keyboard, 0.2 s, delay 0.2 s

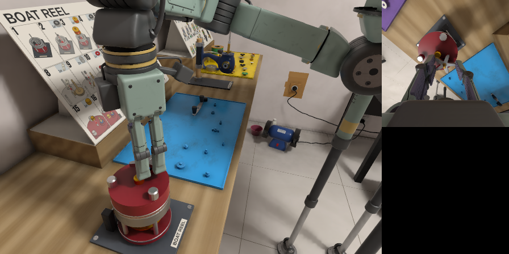R -73 239 280, 0 100 0, -51 0 86, 45. Camera 387, 1 55 84, 100 -1 0

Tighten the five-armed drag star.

> e6 x9
